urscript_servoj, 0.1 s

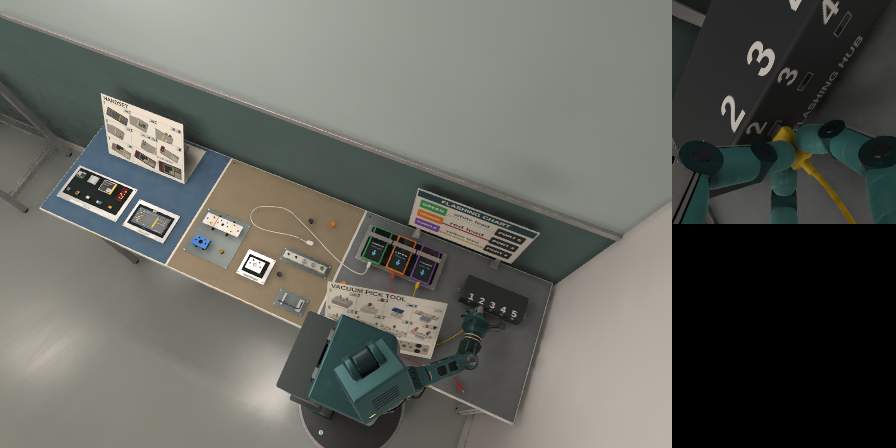R joints -42 13 59 -79 47 -111, 343 449 50, 2 72 -70, -1 -70 -72, 5, tips 0 -1 145, 15 9 151, -12 7 151. Torso joints 825. Base. Camera 53 -122 1848, -18 36 -91, 92 38 -3
servoj([-0.7409, 0.2275, 1.0278, -1.3762, 0.8262, -1.9444])
rq_move(246)
set_thumb([0.000, -0.001, 0.145])
set_index([0.015, 0.009, 0.151])
set_middle([-0.012, 0.007, 0.151])
set_torso([0.825])
set_base([0.000, 0.000, 0.0000])

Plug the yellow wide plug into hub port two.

servoj([-0.7424, 0.2406, 1.0039, -1.3556, 0.8383, -1.9645])
rq_move(255)
set_index([-0.007, -0.003, 0.138])
set_middle([0.007, -0.004, 0.139])
set_base([0.000, 0.000, 0.0002])
